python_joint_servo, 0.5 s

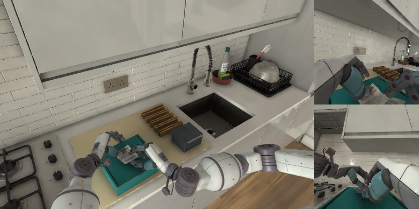R joints 69 9 -80 104 -39 -65 108, 675 313 116, 65 58 -49, 67 -15 73, 7, tips 20 37 153, 24 75 155, 9 55 92. L joints 61 66 -48 91 -45 28 153, 777 330 102, 17 -74 -65, -90 14 -41, 31, tips 22 -32 153, 30 -83 154, 6 -84 154. Torso joints 490. Camera 128 511 837, 69 -39 -60, -48 -88 2
right.servo_j([1.209, 0.156, -1.396, 1.817, -0.674, -1.136, 1.893])
right.gripper.move(0.007)
right.move_thumb(0.020, 0.037, 0.153)
right.move_index(0.024, 0.075, 0.155)
right.move_middle(0.009, 0.055, 0.092)
left.servo_j([1.070, 1.144, -0.830, 1.591, -0.780, 0.486, 2.676])
left.gripper.move(0.031)
left.move_thumb(0.022, -0.032, 0.153)
left.move_index(0.030, -0.083, 0.154)
left.move_middle(0.006, -0.084, 0.154)
torso.move(0.490)

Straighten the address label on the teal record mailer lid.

right.servo_j([1.202, 0.158, -1.397, 1.839, -0.675, -1.149, 1.879])
right.gripper.move(0.006)
right.move_thumb(0.022, 0.038, 0.153)
left.servo_j([1.059, 1.140, -0.826, 1.586, -0.778, 0.487, 2.657])
left.gripper.move(0.051)
left.move_thumb(0.008, -0.013, 0.153)
